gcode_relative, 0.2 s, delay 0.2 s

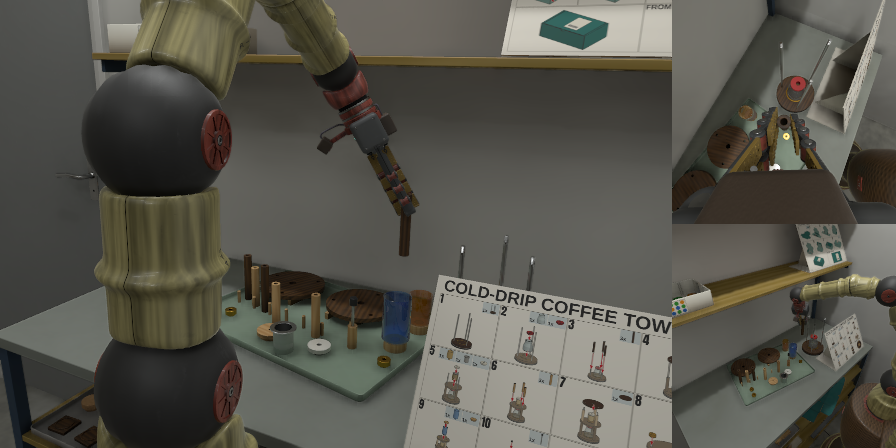R 603 -178 1159, 8 -49 -87, -98 -21 3, 19. Base. Camera -361 -225 1397, 94 17 -28, 19 -98 2

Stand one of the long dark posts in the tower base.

G91 G1 X-12.4 Y-32.4 Z17.9 A0.0 B0.1 C0.2 S10.1
